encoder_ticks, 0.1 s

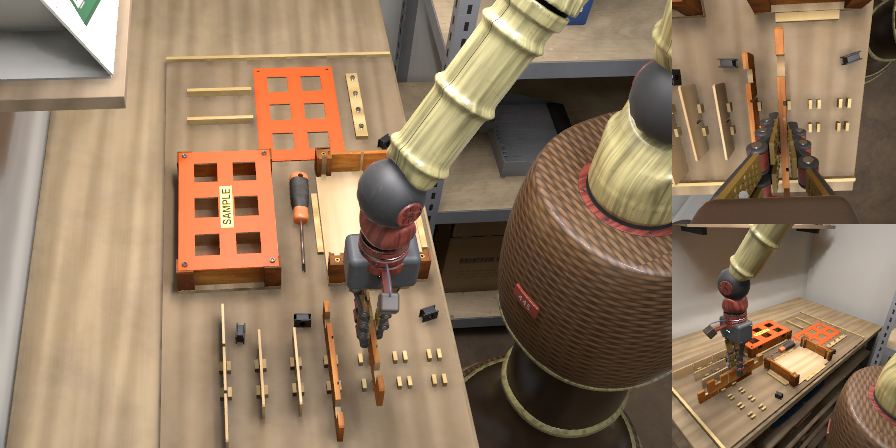R joints -1 7 34 103 0 35 114, 517 12 117, 1 0 -100, -92 39 -1, 7. Torso joints 298. Base. Camera 978 623 1208, -35 -55 -75, -87 48 5
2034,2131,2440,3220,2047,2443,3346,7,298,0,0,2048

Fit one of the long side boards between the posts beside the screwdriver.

2091,2115,2431,3231,2051,2473,3291,1,298,0,0,2048
